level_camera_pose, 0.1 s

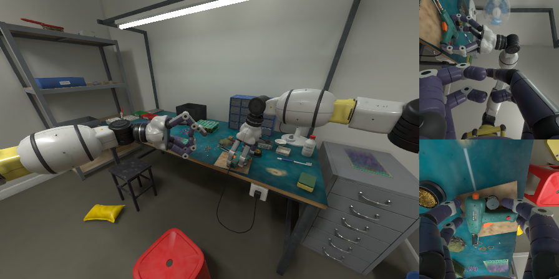R 190 481 704, -15 98 10, -60 -1 -80, 105, tips 30 -86 235, 29 45 234, -29 94 234, -29 -93 234. L -32 262 583, 99 8 13, 8 -100 1, 0, tips 0 0 235, 29 -18 173, -29 -18 173, -29 18 174. Camera 516, 0 45 89, 100 0 0
R547620426485598510440499420105t500500500i500500500m500500500r500500500 L492566396599508513508400501000t500500500i500500500m500500500r500500500

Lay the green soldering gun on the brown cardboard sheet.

R547619426485598510440499420104 Li500499500m500500499
